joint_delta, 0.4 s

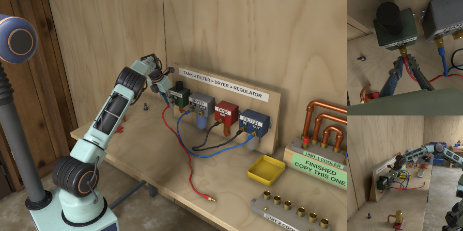R joints -19 56 35 58 -47 57 44, 659 396 166, 39 8 -92, 22 -97 1, 16. Torso joints 393. Base. Camera -163 -827 992, 48 70 -52, 81 -59 -4

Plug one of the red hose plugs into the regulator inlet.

R511474499556482460533484 B500500500
